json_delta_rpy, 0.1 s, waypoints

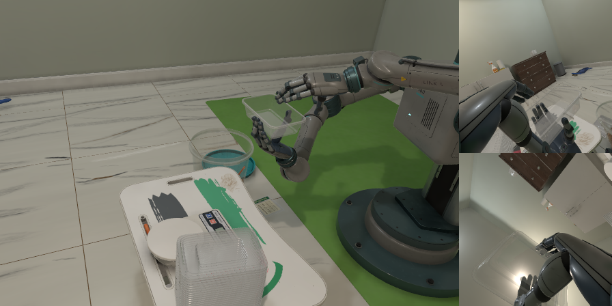R 618 30 554, 0 0 100, 94 33 0, 93, tips 15 -9 122, 21 100 120, 4 101 123, -12 102 120, -28 101 99. L 560 60 611, 38 -33 -86, -91 2 -41, 93, tips 15 17 119, 21 -107 117, 4 -109 121, -12 -107 118, -28 -104 97. Camera 902 923 1002, -16 -84 -52, -99 15 6

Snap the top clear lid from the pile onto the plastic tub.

{"right": {"position": {"x": 0.4, "y": -0.5, "z": -0.2}, "grip": 0.86, "thumb": {"thumb_x": 0.4, "thumb_y": 21.8, "thumb_z": 2.7}, "index": {"index_x": -1.0, "index_y": -7.0, "index_z": 2.0}, "middle": {"middle_x": 0.5, "middle_y": -6.5, "middle_z": 0.5}, "ring": {"ring_x": 0.0, "ring_y": -2.0, "ring_z": 1.0}, "little": {"little_x": 0.0, "little_y": -0.1, "little_z": 0.5}}, "left": {"position": {"x": 35.1, "y": 48.8, "z": 17.9}, "rotation": {"roll": -2.1, "pitch": 2.7, "yaw": 12.5}, "thumb": {"thumb_x": -0.1, "thumb_y": -7.8, "thumb_z": 3.2}, "index": {"index_x": 0.0, "index_y": 5.6, "index_z": 3.2}, "middle": {"middle_x": 0.0, "middle_y": 6.6, "middle_z": 2.4}, "ring": {"ring_x": 0.0, "ring_y": 5.6, "ring_z": 1.9}, "little": {"little_x": -0.2, "little_y": 5.4, "little_z": 2.6}}}
